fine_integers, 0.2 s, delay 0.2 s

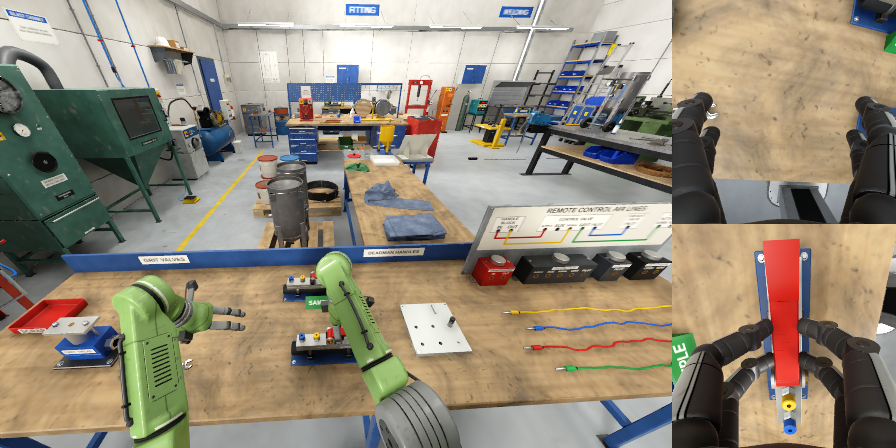R 517 -54 107, -1 -12 -99, -100 3 0, 19, tips 19 -16 146, 18 19 146, -18 20 146, -18 -15 146. L 516 313 158, 38 -9 -92, 11 -98 14, 126, tips 18 74 147, 18 -74 147, -18 -74 147, -18 74 147. Base. Camera 123 -4 739, 84 -5 -54, -6 -100 0
51712,-5386,10704,21284,-21826,1253,1858,1851,-1579,14633,1842,1880,14627,-1842,1960,14594,-1842,-1515,14583,51600,31333,15758,29574,2092,5753,12610,1842,7401,14657,1842,-7408,14653,-1842,-7408,14653,-1842,7409,14653,0,0,0

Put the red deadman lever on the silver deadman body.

51723,-5363,10379,21267,-21837,1269,368,1849,688,13554,1842,-1423,12977,-1842,-1067,13148,-1842,1390,13057,51594,31331,15759,29578,2091,5752,12610,1842,7402,14656,1842,-7410,14652,-1842,-7410,14652,-1842,7410,14652,-10,-14,0
